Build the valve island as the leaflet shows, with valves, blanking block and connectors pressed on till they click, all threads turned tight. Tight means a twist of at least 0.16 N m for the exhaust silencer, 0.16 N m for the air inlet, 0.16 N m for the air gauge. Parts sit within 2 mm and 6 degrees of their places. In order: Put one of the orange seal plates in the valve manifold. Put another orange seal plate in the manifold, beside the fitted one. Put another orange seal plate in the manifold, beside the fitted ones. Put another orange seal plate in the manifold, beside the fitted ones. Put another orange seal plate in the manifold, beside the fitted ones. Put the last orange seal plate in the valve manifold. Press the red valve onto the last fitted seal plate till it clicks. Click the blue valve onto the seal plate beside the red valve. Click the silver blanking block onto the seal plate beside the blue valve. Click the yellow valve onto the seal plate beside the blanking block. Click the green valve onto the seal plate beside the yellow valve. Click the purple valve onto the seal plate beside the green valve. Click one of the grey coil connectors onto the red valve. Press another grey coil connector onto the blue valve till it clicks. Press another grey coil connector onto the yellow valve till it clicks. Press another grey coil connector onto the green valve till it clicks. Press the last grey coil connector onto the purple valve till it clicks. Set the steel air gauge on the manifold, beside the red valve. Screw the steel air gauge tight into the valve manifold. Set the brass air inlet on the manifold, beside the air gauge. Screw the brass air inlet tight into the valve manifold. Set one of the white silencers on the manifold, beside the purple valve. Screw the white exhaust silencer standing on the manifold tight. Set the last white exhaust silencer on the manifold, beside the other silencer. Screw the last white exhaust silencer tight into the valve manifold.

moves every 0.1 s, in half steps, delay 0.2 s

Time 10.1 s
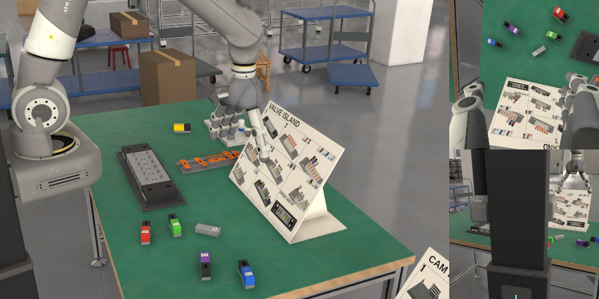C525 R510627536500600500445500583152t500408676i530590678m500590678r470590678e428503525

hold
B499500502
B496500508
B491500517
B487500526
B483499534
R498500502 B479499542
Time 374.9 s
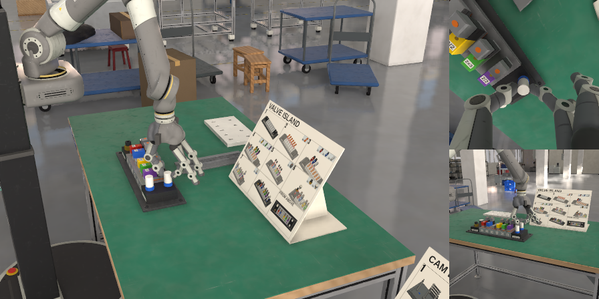C525 R454678593501600500592499461020t500476675i530598675m500519677r470603673e419532644

R500500500500512500500t500499500i500504498m500501500
R500500500500456500500t500498500m500502500
R500500502500412500500t500497500m500503500r500499500
R500500500500394500500r500501499e478484464
R500498500500392500500t500499500r500503498
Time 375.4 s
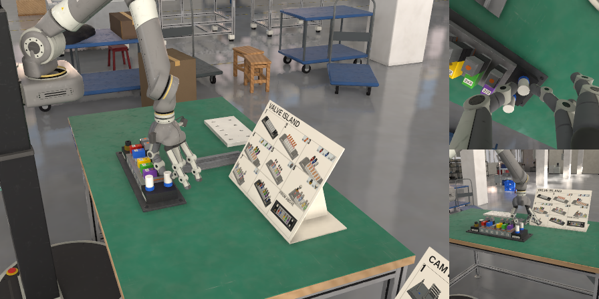C525 R454678593501600500586499448024t500474676i530599674m500521678r470605673e421534648

R500500502500392500500i500513493m500503500r500509494
R500500500500392500500i500516490r500519487
R498500500500394500500i500516489r500515489
R498500502500394500500i500516488m500500501r500518486
R498498502500394500500t500503500i500510493m500495499r500511491
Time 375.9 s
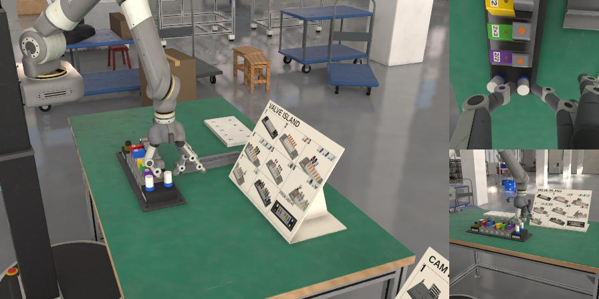C525 R454678593500600501587500549029t500472676i530611667m500525678r470610669e414530637

R500498500500402500500i500506495m500497500r500509492
R500500500500440500500t500502500m500499500r500504496
R500500500500488500500t500508498i500498501m500488496r500500499
R500500502500544500500t500515494i500493506m500476490r500493506e514502519
R500500502500588500500t500517493i500492506m500474488
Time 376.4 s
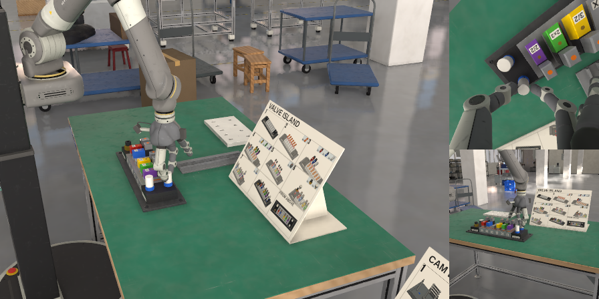C525 R454678593500600500528500596025t500474676i530624658m500522678r470623658e408529628

R502500500500606500500t500514494i500492506m500479491r500492506
R500500500500610500500t500514495i500492506m500479492r500492506
R500500500500608500500i500492505m500480492r500492506
R500500500500606500500i500492505r500492505
R500500500500608500500i500492505r500492505e526514546
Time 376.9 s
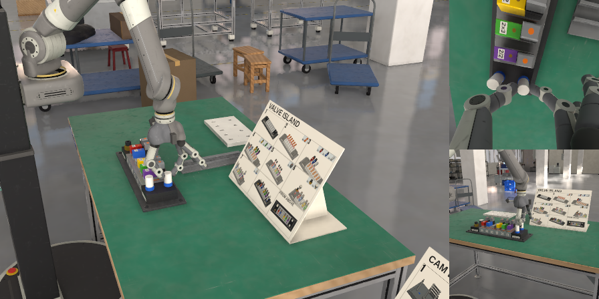C525 R454678593500600501591500541019t500476675i530612666m500519677r470613666e413530635

R500500500500608500500i500492505r500493504
R500500500500606500500t500513496i500492505m500481493r500492504
R500500500500598500500t500510497i500495503m500485495r500495502
R500498500500560500500t500503499i500502499m500495498r500501499
R500500500498510500500t500499500i500505497m500501500r500506497
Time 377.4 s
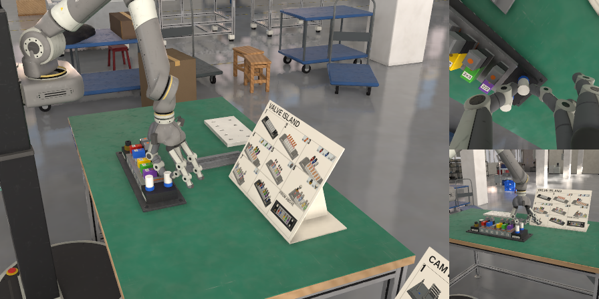C525 R454678593501600500582499442019t500476675i530600674m500519677r470601674e420534647

R500500500500454500500t500498500i500505497m500502500
R500500502500410502500t500498500m500502500
R500500500500394500500
R500500500500392500500e478484462
R498498500500392500500
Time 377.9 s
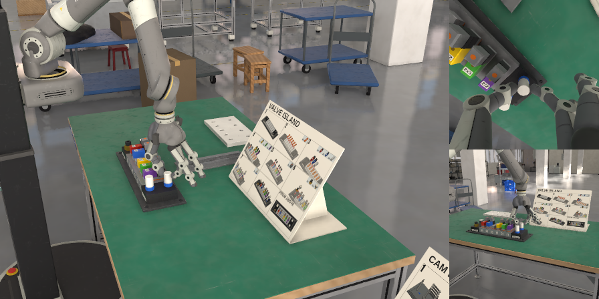C525 R454678593500600500595500468024t500474675i530604671m500522677r470606671e420533646

R500500502500392500500i500504498m500502500r500503498
R498500500500392500500i500510493m500503500r500510494
R498500500500392500500i500519486m500501500r500518486
R500498502500394500500i500515488m500501501r500513490
R500498500500402500500t500503501i500510492m500498501r500508493
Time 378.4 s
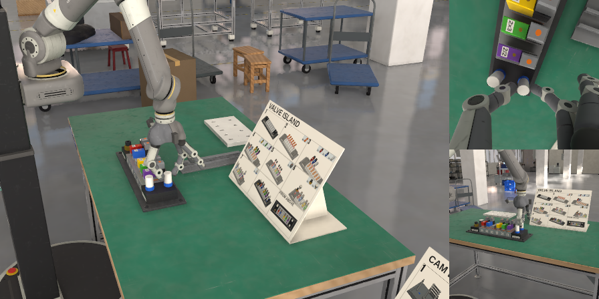C525 R454678593500600500581500559027t500473675i530609669m500523677r470610669e413530634

R500500500502440500500t500503499i500503498m500496499r500506495e488500484
R500500500502488500500t500513496i500496503m500481493r500502498
R500500502500546500500t500522491i500493506m500468485r500496503
R500500500500590500500i500493506m500471487r500492507
R500500500500606500500t500518493i500492506m500477490r500492506
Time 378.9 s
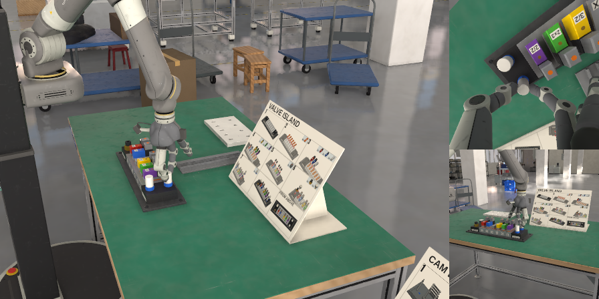C525 R454678593500600501527499596021t500475675i530623658m500520677r470623659e409529628

R500500500500608500500t500516494i500492506m500479491r500492506
R500500500500608502500t500515495i500492506m500480492r500492506
R500500500500608502500i500492505r500492505
R500500500498608500500t500514495i500492505m500481492r500493504
R500500500498608500500i500494504m500482493r500497502
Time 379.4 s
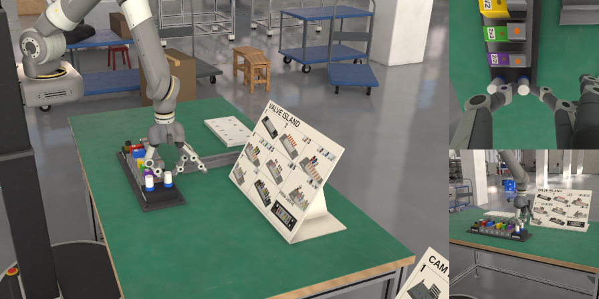C525 R454678593500600501597499522019t500477675i530610668m500519676r470611668e415530637

R500500500500608500500t500513495i500494503r500495503e529518549
R500500500500598500500t500510497i500496502m500487495
R500500500500560500500t500503499i500501499m500495499r500499500
Rt500499500i500504498m500501500r500503498
Rt500498500i500504498m500502500
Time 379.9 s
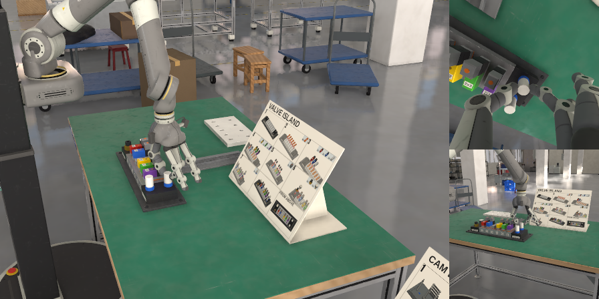C525 R454678593501600500573499432019t500476675i530601674m500519677r470602674e422535649

Rt500498500m500502500r500502499
hold
R500500500500500500500
R500500500500492500500
R500500500500454500500
R498498500500412500500i500506496m500502500r500506496
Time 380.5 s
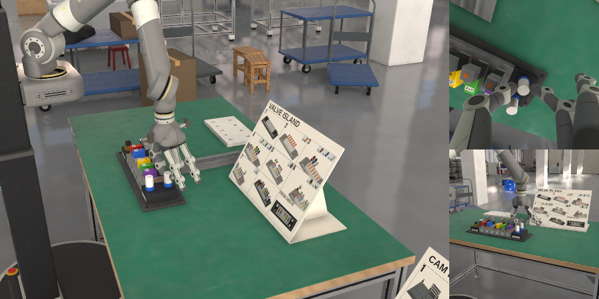C525 R454679593501600500571499430025t500474675i530605672m500522677r470605672e422535650

R498498498500394500500t500499500i500511493m500503500r500510493
R500500500500390500500i500513491r500513491
R500500502500390500500i500511492m500502501r500512491
R500500502500392500500t500499500r500509493
R498500502500392500500i500505495m500501501r500505496e478492466
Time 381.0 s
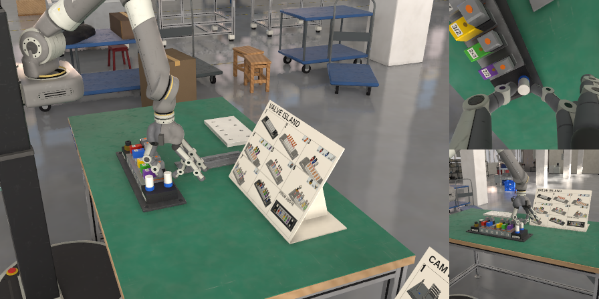C525 R454679593500600501600500500028t500473676i530615665m500524677r470614665e417531641

R500500500500392500500i500505496r500504496
R500498500500392500500t500503499i500502498m500495498r500502498
R498498500500400500500t500503500i500502498m500496500r500502498
R498500500500440500500t500504500i500501499m500496500
R500500502502488500500t500501501m500501501
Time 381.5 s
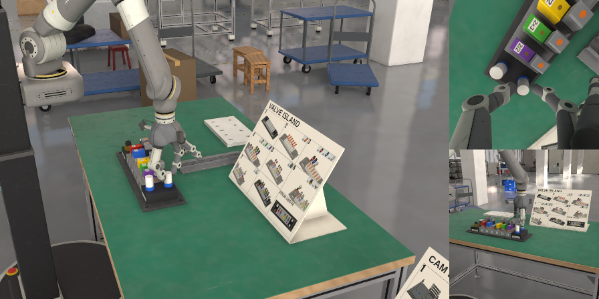C525 R454678593500600500549500587029t500473675i530623658m500525678r470624658e410529630

R502500502502546500500t500508498i500497502m500488496r500497503
R502502500500590500500t500515495i500493506m500478491r500493506
R500502500500608500500t500516494i500492506m500477490e529506543
R500500500500610500500i500492506m500479492r500492506
R500500500500610502500t500513495i500492506m500481493r500492506
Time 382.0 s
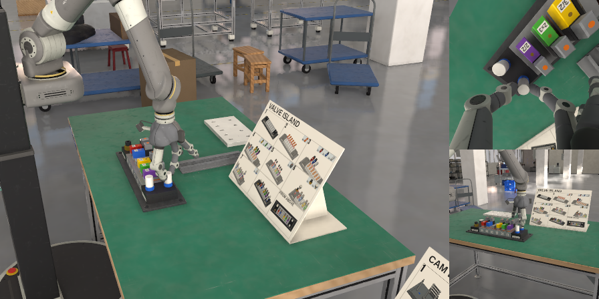C525 R454678593500600501555499583019t500476675i530621660m500519677r470622659e410529630

R500500500500610502500t500512496i500492505m500483494r500492506
R500500500498608500500t500511496i500492505m500484494r500492505
R500500500498608500500t500510497i500492505m500486495r500492505
R500500500500608500500i500492505r500492505
R500500500500600500500t500507498i500495503m500490497r500495503
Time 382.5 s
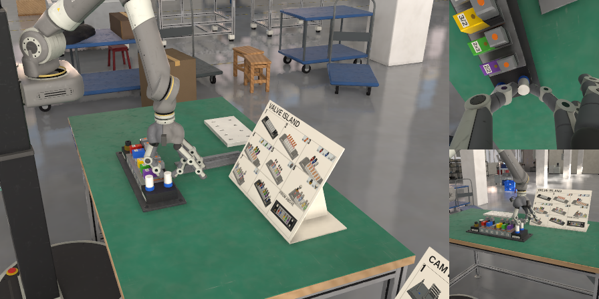C525 R454679593500600501600500492019t500477675i530609668m500519677r470610669e418532642

R500500500500562500500t500503499i500501499m500496499r500501499
R500500500500512500500t500499500i500505497m500501500r500505497
R500500500500452500500t500498500m500502500
R500500502500406500500t500497500m500503500e481486469
R500500500500388500500
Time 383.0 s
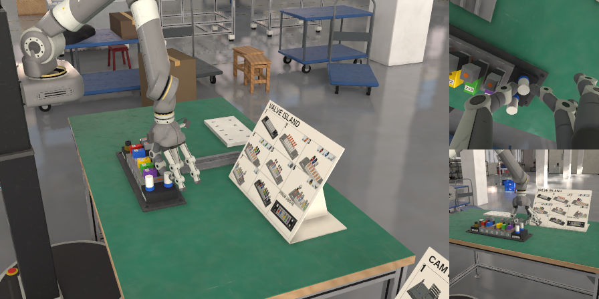C525 R454678593501600500571500430020t500476676i530603672m500520677r470604672e422535649

R500500500500386500500
R500500500500388500500i500509494m500502500r500508494
R498500502500388500500i500512492m500502500r500512491
R498498502500388500500i500512491m500502500r500513490
R498500500500388500500i500509493r500509493
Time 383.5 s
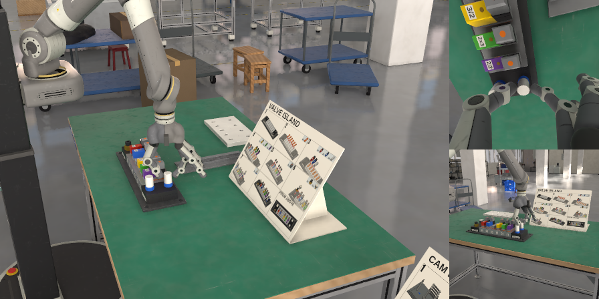C525 R454679593500600501599500514027t500473676i530607670m500523677r470608670e416531638

R500500500500388500500i500506495r500505496
R500500500500396500500t500504500i500505496m500497500r500503497
R500498500502436500500t500505500m500491500
R500500500502480500500m500496500
Rt500499500m500496500
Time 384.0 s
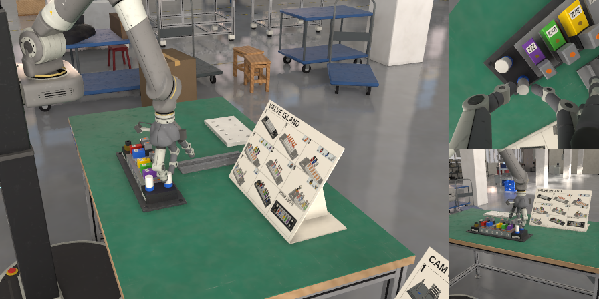C525 R454679593500600500524500597028t500473676i530623658m500524677r470623658e408529627

R500500502t500506498i500499501m500492497r500499501
Rt500518493i500493506m500475489r500496504
Rt500529487m500462479r500493506
R500500500500508500500t500531485i500492506m500459476r500492506e506500511
R500500500500544500500i500492506m500459476r500492506
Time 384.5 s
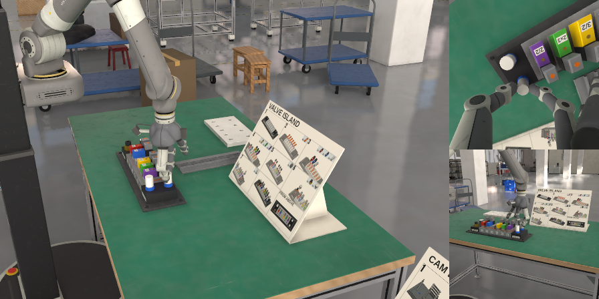C525 R454679593500600501515499599020t500476676i530623658m500518677r470623658e408529626

R500498502500580500500i500492506r500492506
R500498500498596500500i500492505r500492505
R500498500498600500500i500492505r500492505
R500498500500600500500i500492505r500492505
R500498500500596500500i500492505r500492505
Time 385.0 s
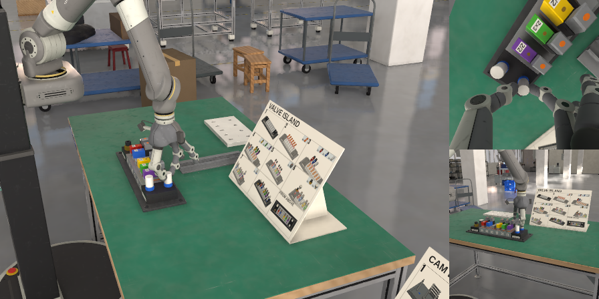C525 R454679593500600501562499578018t500477675i530611668m500518677r470611667e411529631

R500498500500584502500i500492505r500492505
R500498500500572502500i500493503r500492504
R500498500498568500500
R500498500498566500500e520510537
R500498500500566500500i500498501r500498501
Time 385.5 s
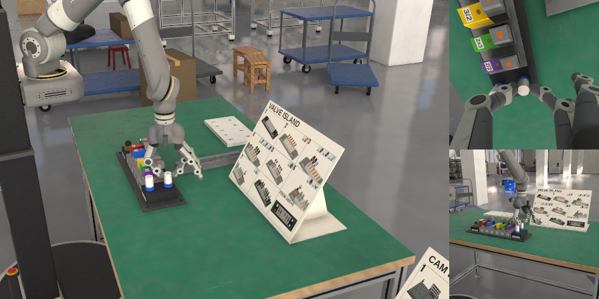C525 R454679593500600501600500503018t500477675i530599675m500518677r470599675e417532640

R500498500500562500500
R500498500500536500500
hold
R500498500500502502500
hold
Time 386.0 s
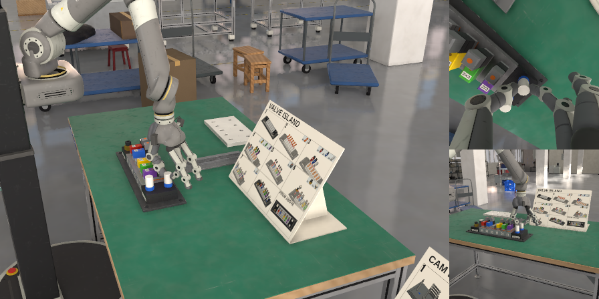C525 R454679593501600500587499450018t500477675i530595676m500518677r470595676e421534647

hold
Rt500523491m500468484
Rt500508497m500488496
Rt500499500m500501500
R498498500500496500500t500498500m500502500
R498498500500472500500t500497500m500503500
